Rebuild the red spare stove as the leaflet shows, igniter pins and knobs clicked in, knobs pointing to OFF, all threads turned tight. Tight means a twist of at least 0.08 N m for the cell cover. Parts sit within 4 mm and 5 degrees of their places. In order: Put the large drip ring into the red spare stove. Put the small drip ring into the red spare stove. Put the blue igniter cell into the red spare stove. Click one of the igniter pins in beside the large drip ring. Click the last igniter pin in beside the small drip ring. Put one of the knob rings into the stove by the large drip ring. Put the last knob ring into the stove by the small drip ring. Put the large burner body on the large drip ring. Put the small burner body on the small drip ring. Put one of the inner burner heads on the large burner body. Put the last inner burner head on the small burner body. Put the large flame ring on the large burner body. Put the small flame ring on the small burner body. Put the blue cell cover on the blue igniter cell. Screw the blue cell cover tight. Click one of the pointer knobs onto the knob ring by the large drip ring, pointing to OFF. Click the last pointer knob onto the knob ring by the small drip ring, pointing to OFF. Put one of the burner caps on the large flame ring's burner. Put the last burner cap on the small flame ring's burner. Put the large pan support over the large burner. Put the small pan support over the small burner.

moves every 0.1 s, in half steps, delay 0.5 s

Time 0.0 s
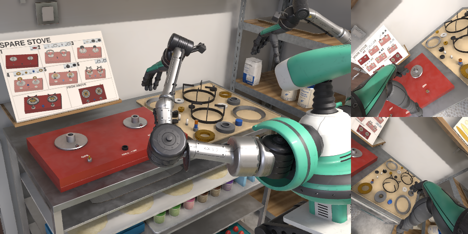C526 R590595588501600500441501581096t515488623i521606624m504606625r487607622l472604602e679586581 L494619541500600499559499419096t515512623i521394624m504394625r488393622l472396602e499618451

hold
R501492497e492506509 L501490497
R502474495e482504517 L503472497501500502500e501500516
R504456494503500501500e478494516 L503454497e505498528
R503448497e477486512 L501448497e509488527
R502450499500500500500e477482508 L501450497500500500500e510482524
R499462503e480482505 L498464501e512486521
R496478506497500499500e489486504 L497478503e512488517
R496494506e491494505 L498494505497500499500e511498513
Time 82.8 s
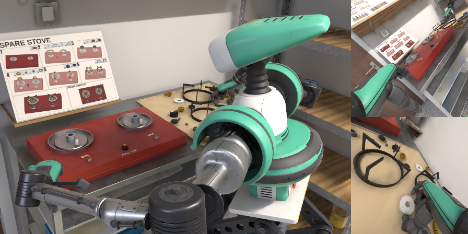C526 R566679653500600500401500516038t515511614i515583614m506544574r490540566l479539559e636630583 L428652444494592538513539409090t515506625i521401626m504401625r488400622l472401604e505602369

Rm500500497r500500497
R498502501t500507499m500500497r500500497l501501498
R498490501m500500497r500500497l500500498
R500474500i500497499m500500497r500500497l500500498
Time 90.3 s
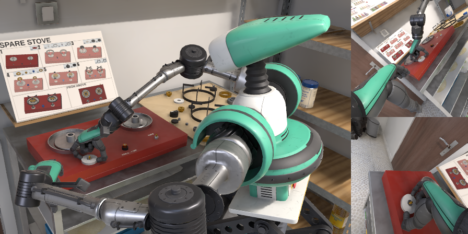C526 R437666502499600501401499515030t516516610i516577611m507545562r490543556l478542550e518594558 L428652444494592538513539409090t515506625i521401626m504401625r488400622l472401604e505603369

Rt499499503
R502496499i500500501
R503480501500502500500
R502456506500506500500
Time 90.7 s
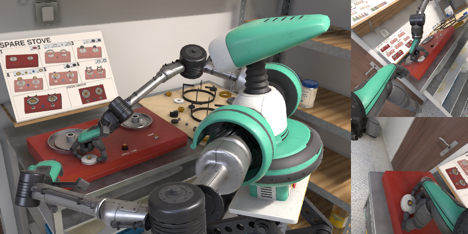C526 R437666502499600501401499515031t515515610i516577611m507545562r490543556l478542550e519594558 L428652444494592538513539409090t515506625i521401626m504401625r488400622l472401604e505603369

R508432516500510500500t501498500i500502500m500499504r500498504l500498503e514462510
R517422532500512500500i500503500m500498507r500499504l500499503e522452520
R529430555500514500500t501498500i500503500m500498508r500498507l501498506e532458544
R537448578500516500500i499502500m500500506l501499503e543464557
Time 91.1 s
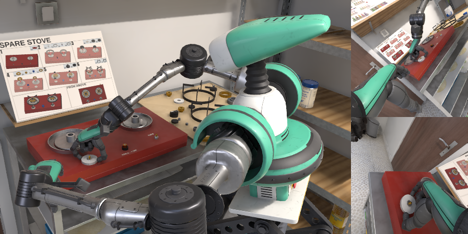C526 R437665502499600501401499516033t514514614i516579615m507545562r490543556l478542550e519594558 L428652444494592538513539409090t515506625i521401626m504401625r488400622l472401604e505603369

R542468593499518498500t500499500m500501505r500500503
R544482599499518498500i500501500r500500502l500500502
R546494598500518500500i500501500r500500502e557490567
R548504598501518497500e557496561
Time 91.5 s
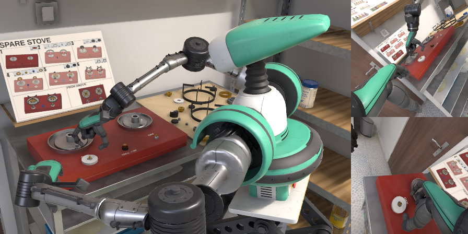C526 R439653505499600501402499522035t515513614i516580615m507544566r490542559l478541553e522587561 L428652444494592539513539409090t515506625i521401626m504401625r488400622l472401604e505602369

R548510598501516497500r500500502l500500502e557502557
R546520598501516497500e559508554
R544516597500518500500e560504547
R545520596500518500500e562510545
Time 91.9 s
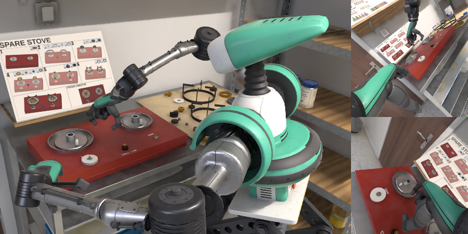C526 R447644524499600501406499535037t515511614i515582615m507544574r490541563l479540556e532581575 L428652444494592538513539409090t515506625i521401626m504401625r488400622l472401604e505603369

R545520596499518498500e564518544
R545520596499518498500e564522539
R545520596502516499500e564520533
R546520598502516499500e567520530
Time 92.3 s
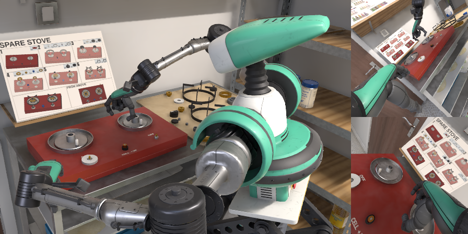C526 R458646546499600501411499546037t515511614i515583615m506544574r490541566l478539559e545581588 L428652444494592539513539409090t515506625i521401626m504401625r488400622l472401604e505603369

R546518598500518500500e568522526
R548520598500518500500e564524520
R546520598501518497500
R545518596500518500500
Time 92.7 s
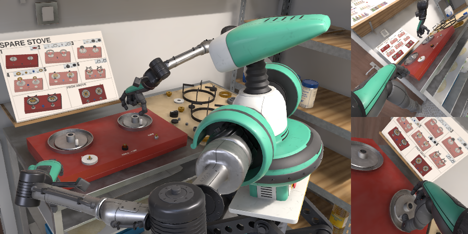C526 R468651567500600500419500558037t515511614i515583615m506544574r490541566l478539559e559585598 L428652444494592539513539409090t515506625i521401626m504401625r488400622l472401604e505603369

R547520596500516500500
R546520598500516500500
R546520598502518499500
R547520596502518499500
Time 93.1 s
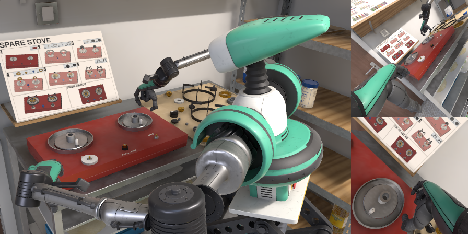C526 R478656588499600500427499568037t515511614i515583615m506544574r490541566l478539559e575590604 L428652444494592538513539409090t515506625i521401626m504401625r488400622l472401604e505603369

R547518596500518500500
R546518598500518500500
R546518598500518500500
R545520596500518500500
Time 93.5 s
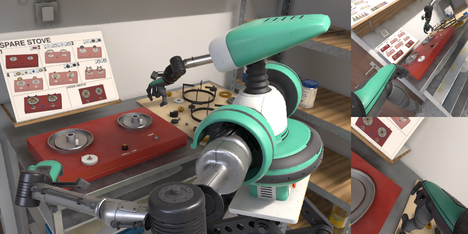C526 R488660610500600500436500577037t515511614i515583615m506544574r490541566l478539559e588597606 L428652444494592539513539409090t515506625i521401626m504401625r488400622l472401604e505602369

R545520595502516499500
R546520592502516499500
R540522581501514502500
R530526564501512502500
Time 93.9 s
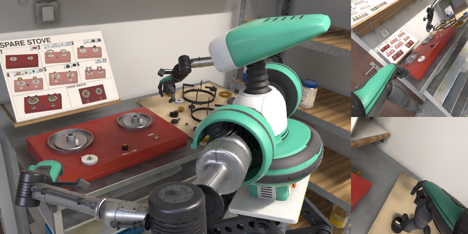C526 R498664631500600500447500585037t515511614i515583615m506544574r490541566l478539559e596602606 L428652444494592539513539409090t515506625i521401626m504401625r488400622l472401604e505602369

R518526540502508499500
R509526520502504499500
R504516507
hold
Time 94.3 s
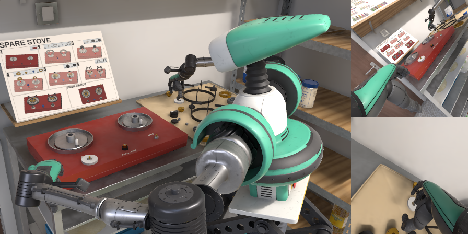C526 R508669652500600500458500591037t515511614i515583615m506544574r490541566l478539559e600605606 L428652444494592538513539409090t515506625i521401626m504401625r488400622l472401604e505602369

hold
hold
hold
R499512498
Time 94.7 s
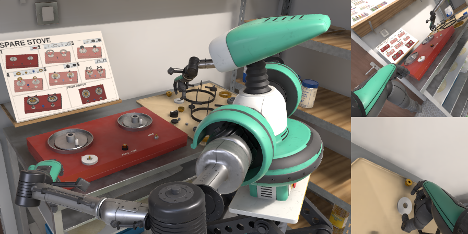C526 R513675662500600500464500593037t515511614i515583615m506544574r490541566l478539559e598606606 L428652444494592538513539409090t515506625i521401626m504401625r488400622l472401604e505602369

R501524497
R502528499
R502522499t500502496i500498496
R500512500t500502500i500497500r500500499
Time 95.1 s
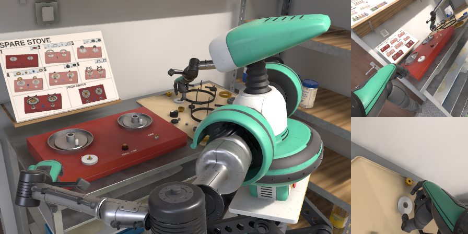C526 R513675662500600500464500593037t515511614i515583615m506544574r490541566l478539559e599606606 L428652444494592538513539409090t515506625i521401626m504401625r488400622l472401604e505602369

R500510500t501506499i501494499m500500498r500500497l501500498
Rt501509499i501492499m500500497
Rm500500497r500500497l501500497
R501506504t501507499m500500497r500500497
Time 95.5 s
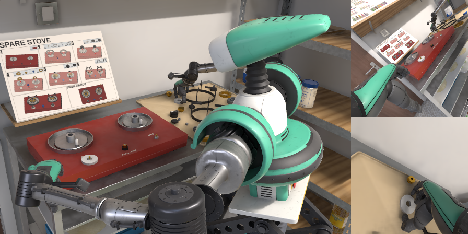C526 R513680662500600500464500593037t515511614i515583614m506544574r490541566l478539559e598607606 L428652444494592538513539409090t515506625i521401626m504401625r488400622l472401604e505602369

Rm500500497r500500497l501500498
R501498502i501498499m500500497r500500497l500500498
R501484502m500500497r500500497l500500498
R501470502i500497498m500500497l500500498
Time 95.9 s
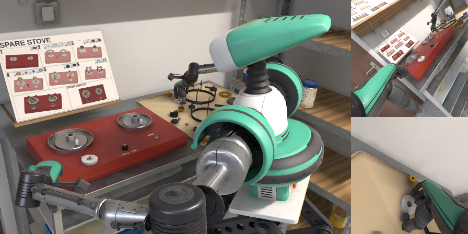C526 R513681662500600500464500593031t515514611i516576612m507544572r490541564l479540558e597607606 L428652444494592539513539409090t515506625i521401626m504401625r488400622l472401604e505602369

R502462499t500504499i500496498m500500497r500501497l500501498
R502470499m500500497l500501498
R500484500
Rm500501498r499501499l500501499
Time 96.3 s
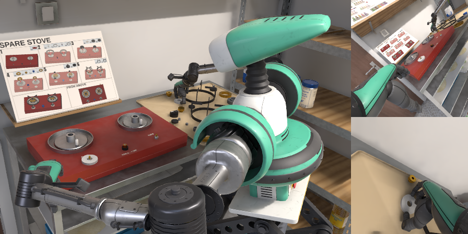C526 R513680662500600500464500593030t515516611i516576612m507544568r490540560l479540555e597607606 L428652444494592538513539409090t515506625i521401626m504401625r488400622l472401604e505602369

Rl500501499
hold
R500490494
R497472484
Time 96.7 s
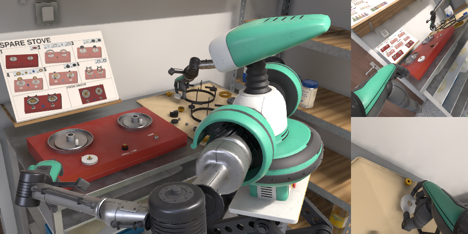C526 R513674662500600500464500593029t515516611i516577611m507544564r491541557l479541552e599606606 L428652444494592538513539409090t515506625i521401626m504401625r488400622l472401604e505602369

R492460465
R490460438
R485466419
R481476407
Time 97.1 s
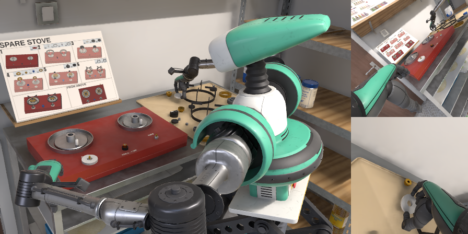C526 R513674662500600500464500593030t515516611i516577611m507545563r490542556l478542551e599606606 L428652444494592538513539409090t515506625i521401626m504401625r488400622l472401604e505602369

R479482401497500499500
R480484397
R479484395e482486504
R479486395e475480506
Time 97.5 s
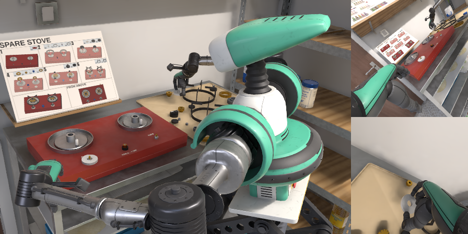C526 R511666652500600501464499593030t515516611i516577611m507545563r490542556l478542551e602606605 L428652444494592538513539409090t515506625i521401626m504401625r488400622l472401604e505602369

R478486398
R478488398
R477484396
R479486395e444472504
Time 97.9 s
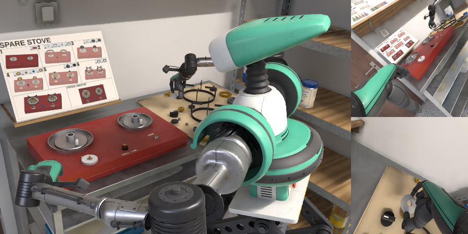C526 R507661630500600500464500593030t515516611i516577611m507545563r490542556l478542551e602606605 L428652444494592538513539409090t515506625i521401626m504401625r488400622l472401604e505602369

R480486397e436468498
R480484397e430468494
R479486395497500499500
R480486397
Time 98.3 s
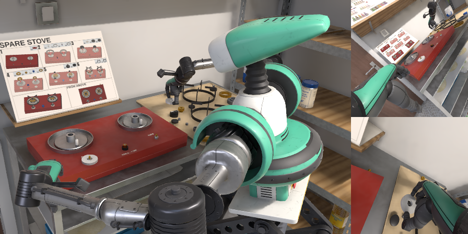C526 R502658608500600500464500593030t515516611i516577611m507545563r490542556l478542551e596602606 L428652444494592538513539409090t515506625i521401626m504401625r488400622l472401604e505603369

R480486397
R480486397e413468468
R480490397
R480494399
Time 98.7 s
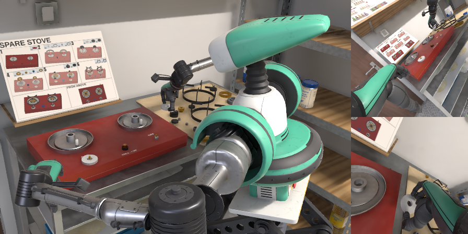C526 R498655585500600500464500593030t515516611i516577611m507545563r490542556l478542551e582596606 L428652444494592538513539409090t515506625i521401626m504401625r488400622l472401604e505603369

R482506409
R486522429
R493532454e457506474
R497532480
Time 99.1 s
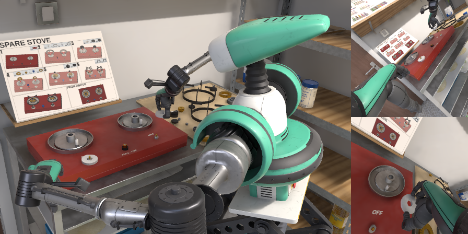C526 R494652563500600500464500593030t515516611i516576611m507545563r490542556l478542551e563590601 L428652444494592538513539409090t515506625i521401626m504401625r488400622l472401604e505603369

R499524496498500501500
Rt500505498r500501499
R501502502
hold
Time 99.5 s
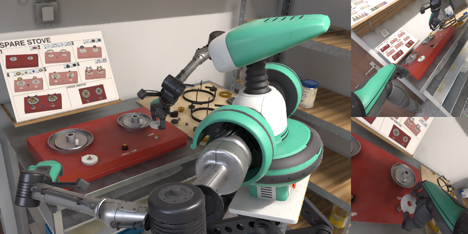C526 R490655545500600500464500593030t515516611i516576611m507545563r490542556l478542551e546588591 L428652444494592538513539409090t515506625i521401626m504401625r488400622l472401604e505602369

hold
R502504499
R503508501501500502500
R503512501
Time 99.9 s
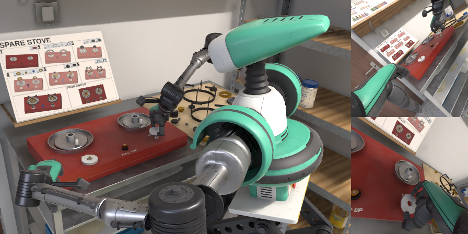C526 R490659543500600499465501593030t515516610i516577611m507545563r490542556l478542551e543590590 L428652444494592538513539409090t515506625i521401626m504401625r488400622l472401604e505603369

R500514500
R499514498
R500514500
R500514500
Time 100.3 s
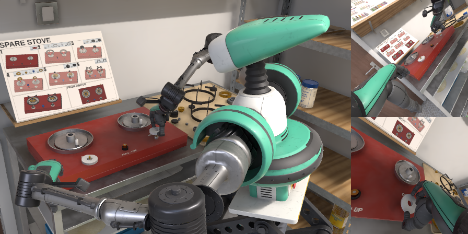C526 R490660543500600499464500593030t515517609i516577611m507545563r490543556l478542551e543590590 L428652444494592538513539409090t515506625i521401626m504401625r488400622l472401604e505603369

R500512500
R501512502
R501510502
R500506500
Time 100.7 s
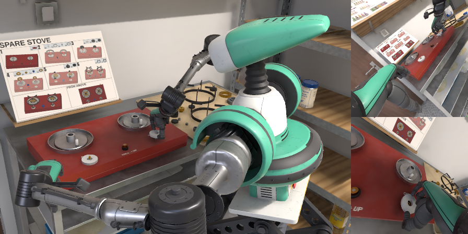C526 R490663543499600500464500593030t515517609i516577611m507545563r490543556l478542551e542592590 L428652444494592538513539409090t515506625i521401626m504401625r488400622l472401604e505603369

hold
hold
R502498499
R502496499t500503499i501497499
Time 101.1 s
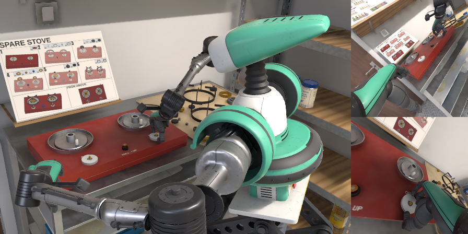C526 R490666544499600500464500593030t515516609i516577611m507545563r490543556l478542551e541593590 L428652444494592538513539409090t515506625i521401626m504401625r488400622l472401604e505603369

Rt500501500i500499500
Rt500500501i500500501
Rt499500502i499501503
Rt499499504i500501504
Rt500499503i500501503
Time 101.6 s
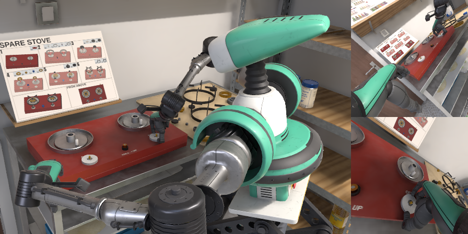C526 R490666543499600500464500593030t515516609i516577611m507545563r490543556l478542551e541593590 L428652444494592538513539409090t515506625i521401626m504401625r488400622l472401604e505603369

R500500500t499499502
R500490500
R500476500t499499501i500502501
R501462502t502499501i500502501m500499503r500499502l500499502e511476502
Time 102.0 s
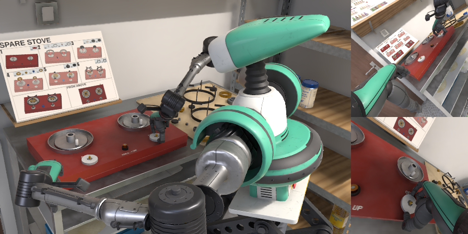C526 R490666543499600500464500593031t514515611i515578612m507545563r490543556l478542551e541593590 L428652444494592538513539409090t515506625i521401626m504401625r488400622l472401604e505603369

R502456499t502498500i500503500m500499506r500499504l500499503
R501470497t502497500r500497505l501497504
Ri500502500m500500506r500499506l501499505
Ri500501500m500500506r500500504
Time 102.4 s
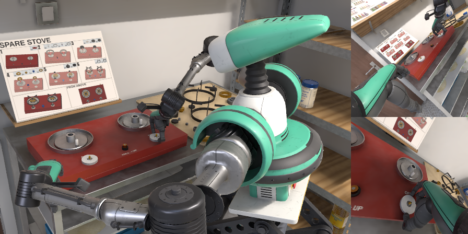C526 R490664543499600500464500593033t513514613i515579615m507545563r490543556l478542551e542593590 L428652444494592538513539409090t515506625i521401626m504401625r488400622l472401604e505603369

Rr500501503l500500503
Ri500501500r500500501
Rt500498502i500504503m499500505r500499501
Rt502491507i502511508m499501521
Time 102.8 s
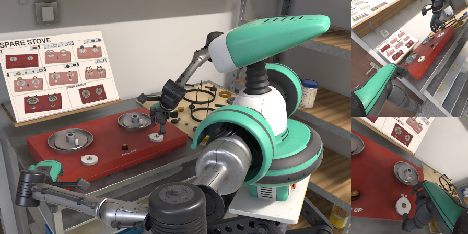C526 R490657543499600500464500593036t515512614i515582615m507544568r490540560l478539555e543589590 L428652444494592538513539409090t515506625i521401626m504401625r488400622l472401604e505603369

Rt501484509i504518509m498522542r500500501
Rt499482506i507516505m500555544r500500501l501500501
Rt498487502i506506501m501553527
Rt500494500i504503499m502536508r500500501
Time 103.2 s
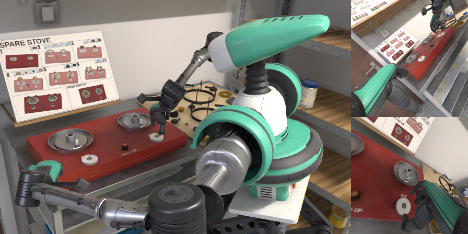C526 R490657543499600500464500593038t515511614i515583615m506544574r490541564l478539558e543589590 L428652444494592538513539409090t515506625i521401626m504401625r488400622l472401604e505603369

Rt500498500m501517500
Rt500499500i501503500
hold
hold
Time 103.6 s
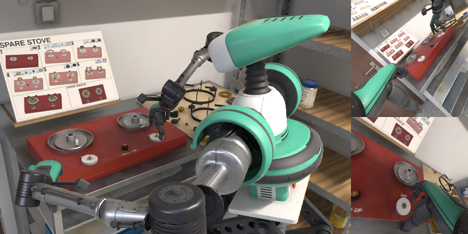C526 R490657543499600500464500593085t516492623i521603625m505580624r490540565l479539559e543589590 L428652444494592538513539409090t515506625i521401626m504401625r488400622l472401604e505603369

R503482514500488500500t500503501i500495502m500497500
R505466528500474500500t500502501m500499500
R509468545500468500500t500506502i500494502m500497501r500500498l500500499
R514478559500466500500t500502501i500499500m500497500r500500501l500500501
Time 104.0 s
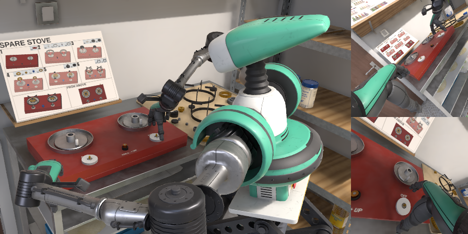C526 R490657543499600500464500593096t515488623i524606624m506606625r490540566l479539559e543589590 L428652444494592538513539409090t515506625i521401626m504401625r488400622l472401604e505603369

R514488567501464502500t500505501m500498500r500500501l500501500e602510546
R514494567503464501500t499500500r500500501l500500501
R514498567502464499500t500501500i500504499m500499500
R512502568500464500500t500498500
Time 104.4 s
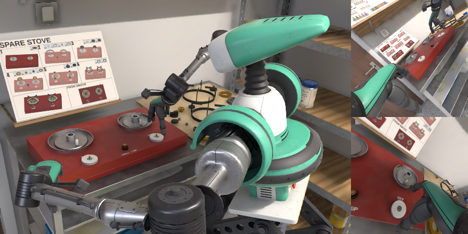C526 R491653547499600499453500588096t515490624i524602626m506605625r490540566l479539559e549588593 L428652444494592539513539409090t515506625i521401626m504401625r488400622l472401604e505603369

R512502568500464500500i500503499
R515502569503464501500
R519502568503464501500
R520502565502464499500
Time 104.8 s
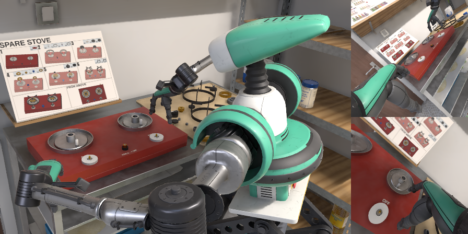C526 R494650562499600500431500572091t515494625i523598627m506602626r490540566l479539560e569590603 L428652444494592539513539409090t515506625i521401626m504401625r488400622l472401604e505603369

R526502563500464500500
R531504561500464500500
R538504557503464501500
R545502550503464501500
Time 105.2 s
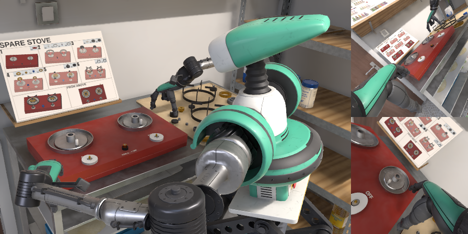C526 R497651576500600500414500551094t515493624i523601626m506601626r490540566l479539560e591598606 L428652444494592539513539409090t515506625i521401626m504401625r488400622l472401604e505603369

R552502541500464500500
R558504533499464498500
R561504524502464499500e547530471
R565504516502464499500e545536470
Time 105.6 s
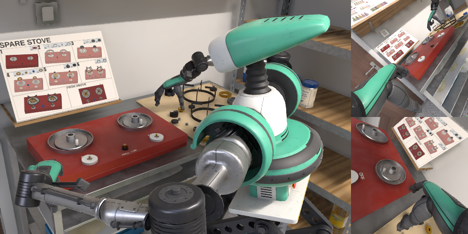C526 R503652590500600499403500525094t515492624i523601626m506601626r490540566l479539560e608606604 L428652444494592539513539409090t515506625i521401626m504401625r488400622l472401604e505603369

R566504507502462499500
R568504500499464498500
R570506495499470498500
R573506490501478497500
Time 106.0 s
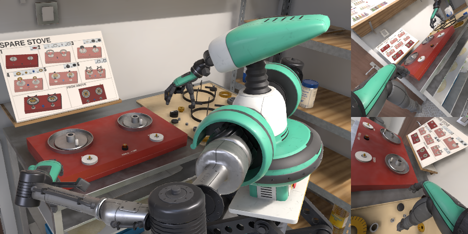C526 R514653598500600500400500498094t515492624i523601626m506601626r490540566l479539560e621612598 L428652444494592539513539409090t515506625i521401626m504401625r488400622l472401604e505603369

R582508487501488497500e548538443
R594512485e556546424
R598522484e557536413
R594534485e551528409
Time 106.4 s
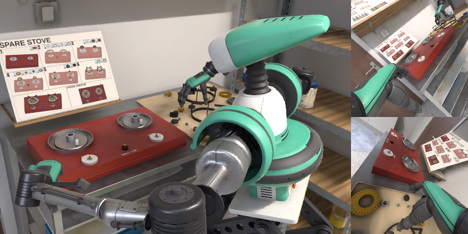C526 R529654599499600500404499472094t515492624i523601626m506601626r490540566l479539560e630619592 L428652444494592538513539409090t515506625i521401626m504401625r488400622l472401604e505603369

R574544488e537520422
R552550491e523508444
R528548497e515492470
R510536499e509480490
